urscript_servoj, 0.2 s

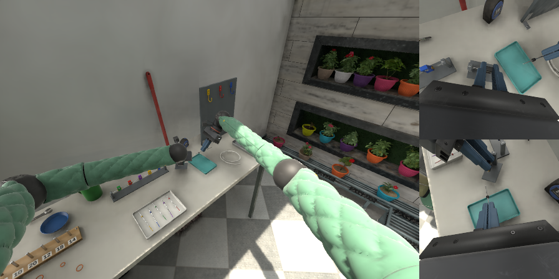R joints 65 4 -56 42 -90 94 -96, 950 81 111, -38 51 -77, 80 60 0, 1. L joints 61 42 -80 101 -153 69 73, 886 190 89, 66 7 -75, 10 -100 0, 14. Torso joints 763. Camera 156 8 739, 82 4 -57, 5 -100 0
servoj([1.1359, 0.0754, -0.9816, 0.7338, -1.5731, 1.6438, -1.6677]) # right
rq_move(254) # right
servoj([1.0683, 0.7355, -1.3935, 1.7683, -2.6704, 1.2020, 1.2812]) # left
rq_move(223) # left
set_torso([0.763])

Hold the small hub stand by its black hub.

servoj([1.0786, 0.7718, -1.4067, 1.7790, -2.6151, 1.0767, 1.1405]) # left
rq_move(255) # left
